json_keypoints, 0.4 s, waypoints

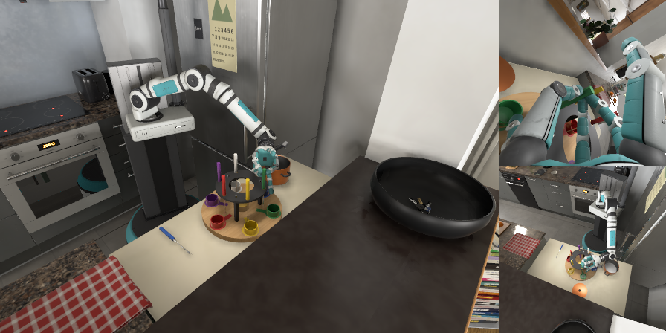R 772 289 217, 83 -55 -7, -55 -84 2, 9, tips 0 -13 146, 90 -29 145, 7 10 145, -7 10 146, -111 -36 130. Base. Camera 1500 -165 809, -73 40 -55, 47 88 0
{"arm": {"points": [672.3, 355.4, 225.0, 780.1, 301.4, 216.6, 764.3, 277.4, 217.2], "thumb": [0.0, -13.0, 146.0], "index": [89.6, -28.9, 144.6], "middle": [7.2, 10.0, 145.0], "ring": [-6.9, 9.6, 145.8], "little": [-111.3, -36.1, 129.8]}, "base": [0.0, 0.0, 0.000]}

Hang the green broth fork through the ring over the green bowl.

{"arm": {"points": [672.3, 355.3, 224.5, 784.5, 307.9, 215.6, 760.0, 270.7, 216.7], "thumb": [0.0, -24.1, 143.5], "index": [89.3, -28.8, 144.8], "middle": [11.7, 16.1, 144.7], "ring": [-11.8, 15.7, 145.5], "little": [-111.5, -36.3, 129.6]}, "base": [-0.3, 0.4, 0.000]}
